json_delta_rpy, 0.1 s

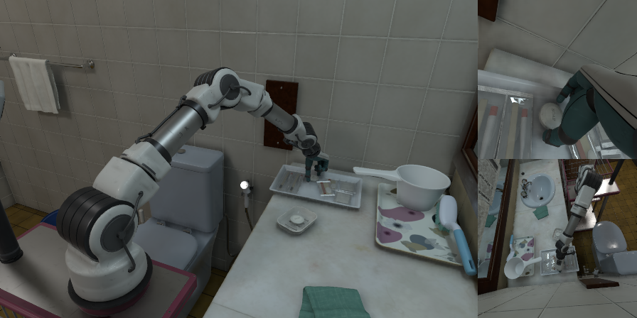R 1013 -416 822, 0 0 -100, 91 -42 0, 34, tips 15 13 124, 15 80 125, 6 43 74, -10 40 66. Camera -88 -554 1439, 82 34 -45, 38 -92 0

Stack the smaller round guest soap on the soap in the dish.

{"arm": {"position": {"x": -0.2, "y": 0.2, "z": -0.9}, "grip": 0.17, "thumb": {"thumb_x": 0.0, "thumb_y": 6.0, "thumb_z": 0.0}, "index": {"index_x": 0.0, "index_y": -6.0, "index_z": 0.0}}}
